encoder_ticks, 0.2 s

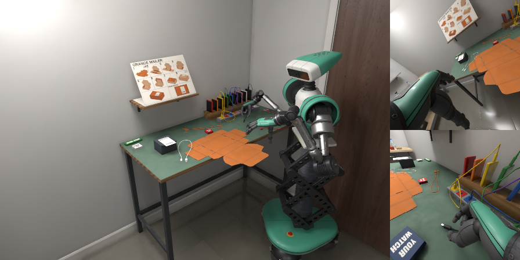R joints -1 23 58 101 64 -94 -11, 343 -514 896, 14 53 -83, 96 -27 -1, 12, tips 15 27 124, 16 64 125, 6 44 74, -10 40 66, -21 39 59. L joints 7 48 45 132 85 -96 -6, 370 341 1129, 24 -13 -96, -84 46 -27, 96, tips 15 12 123, 21 -106 124, 4 -106 125, -13 -107 122, -28 -104 102. Torso joints 273. Base. Camera 599 1632 1763, 7 -91 -42, -100 -6 -4
2037,2307,2709,3196,2778,973,1925,12,15,27,124,16,64,125,6,44,74,-10,40,66,-21,39,59,2130,2590,2555,3552,3015,952,1975,96,15,12,123,21,-106,124,4,-106,125,-13,-107,122,-28,-104,102,273,0,0,2048

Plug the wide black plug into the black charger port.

2047,2314,2703,3167,2797,964,1909,14,15,26,124,16,67,126,5,44,74,-10,40,66,-21,39,60,2130,2590,2555,3552,3015,952,1975,96,15,12,123,21,-106,124,4,-106,125,-13,-107,122,-28,-104,102,273,0,0,2048
